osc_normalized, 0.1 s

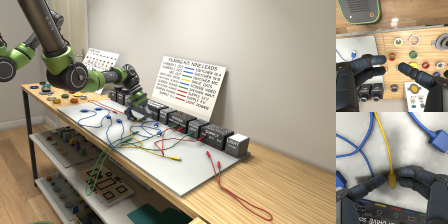R 577 -103 12, 0 0 -100, -43 90 0, 23, tips 0 -20 129, 12 20 131, -12 20 131. L 370 370 230, 0 0 -100, 18 98 0, 20, tips 0 19 130, 12 -18 131, -12 -18 131. Base. Camera -92 -966 447, 67 66 -33, 72 -69 7

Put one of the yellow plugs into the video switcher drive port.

[-0.004, -0.001, 0.003, 0.000, 0.000, 0.000, 0.75, 0.000, 0.030, 0.000, 0.000, -0.032, 0.000, 0.000, -0.038, -0.006, 0.000, 0.000, 0.000, 0.000, 0.000, 0.000, 0.67, 0.000, 0.000, 0.000, 0.000, 0.000, 0.000, 0.000, 0.000, 0.000, 0.000, 0.000, 0.000]
